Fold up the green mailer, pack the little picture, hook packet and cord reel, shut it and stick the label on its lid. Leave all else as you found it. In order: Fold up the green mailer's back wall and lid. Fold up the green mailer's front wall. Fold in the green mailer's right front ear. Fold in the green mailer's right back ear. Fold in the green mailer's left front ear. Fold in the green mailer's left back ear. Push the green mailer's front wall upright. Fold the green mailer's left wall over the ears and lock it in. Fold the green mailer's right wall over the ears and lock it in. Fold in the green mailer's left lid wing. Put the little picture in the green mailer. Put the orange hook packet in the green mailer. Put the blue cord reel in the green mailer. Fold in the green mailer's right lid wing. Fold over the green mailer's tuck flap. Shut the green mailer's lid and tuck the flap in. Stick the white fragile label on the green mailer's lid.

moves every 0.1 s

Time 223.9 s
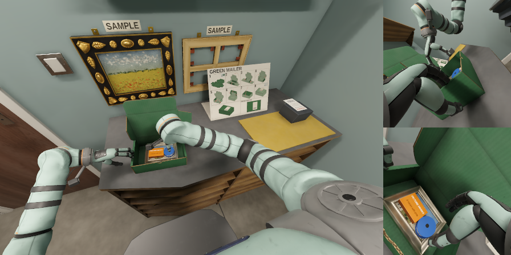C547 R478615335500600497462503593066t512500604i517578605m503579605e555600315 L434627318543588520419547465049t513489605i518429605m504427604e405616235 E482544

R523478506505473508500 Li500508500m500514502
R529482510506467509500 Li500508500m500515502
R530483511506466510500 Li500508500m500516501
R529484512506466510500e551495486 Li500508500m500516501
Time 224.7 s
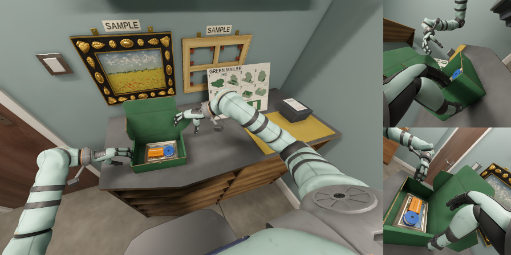C547 R500599343471596501406472519076t512495604i517584605m503584605e592594309 L434626318543588520419547465045t513489605i518433606m503430606e404616235 E482544

R522485518506466510500e500493505 Lm500517499
R511489524505466510500e482493516 Li500505499
R498494531505466510500 Lm501517499
R490497534506466510500 Lm501517499
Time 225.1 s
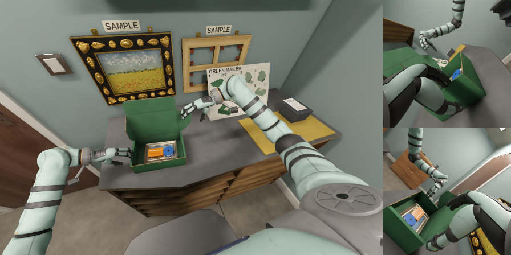C547 R505594352458590491415457468076t512495604i517584605m503584605e585590315 L434626318543588520419547465044t513489605i518434605m503431605e404616235 E482544

R487499531506469509500t500503500i500496500m500497500 Li500504500m501517499
R484507516504481505500t500503501i500497501m500499500 Li500503500
R482517502t500508501i500495501m500497500 Lm500518499
R483522496501499499500t500504500i500496500m500496500
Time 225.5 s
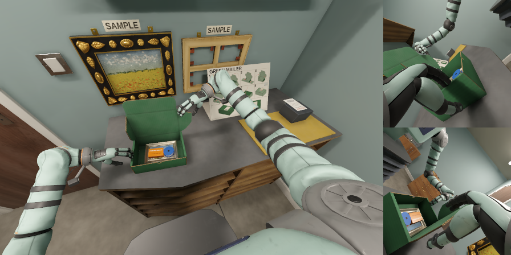C547 R499597359453587483433452443071t512498605i517581606m503582605e570585323 L435626318543588520419547465045t513489605i518433605m504430605e405616235 E482544

R485521495500503499500t500502499m500495500 Lm500519498
R489513494500516499500t500501499m500495500 Li500503500
R495504493500529499500t500501500m500499500
R499499491499532500500t501507500i500496500m500497500
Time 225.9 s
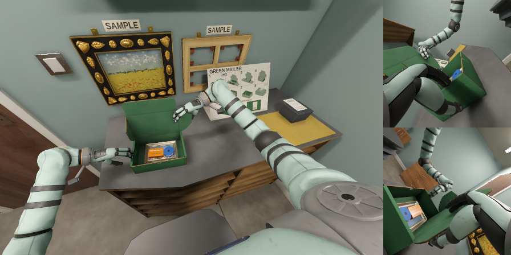C547 R494603357452587490424454454063t512501604i517577605m503577605e574594316 L435626318543588520419547465045t513489605i518433605m504430605e405616235 E482544

R498498490497530500500t501501500i500499500m500499500 Li500502500m500520498
R495499490496528499500t502501500e518519477
R492499489496527500500t502505500i500498500m500498500 Lm501520498
R490499490496528500500t503507501i500496500m500498500
